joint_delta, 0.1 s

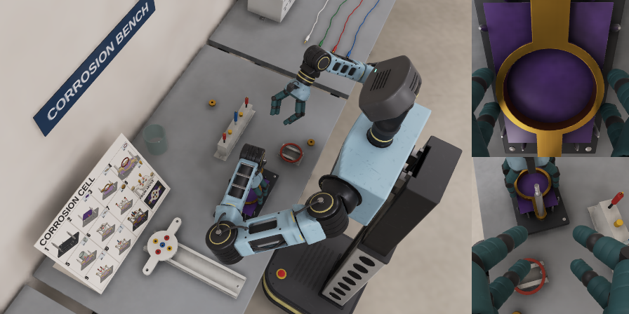R joints 16 44 -15 137 80 -87 65, 364 -95 1078, 11 66 -74, 99 -17 0, 39, tips 19 -28 131, 19 28 131, -19 28 131, -19 -28 131. L joints 61 44 -88 120 -117 87 82, 354 127 902, -1 4 -100, 100 8 0, 101, tips 19 59 131, 19 -59 132, -19 -59 131, -19 59 131. Torso joints 780. Base. Camera 49 750 2329, 25 -43 -87, -84 -54 3

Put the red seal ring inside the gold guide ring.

R462507509495507518451490t500505499i500494500m500495499r500505499 L511504511514516516504501t500501500i500500500m500500500r500500500 B500500500
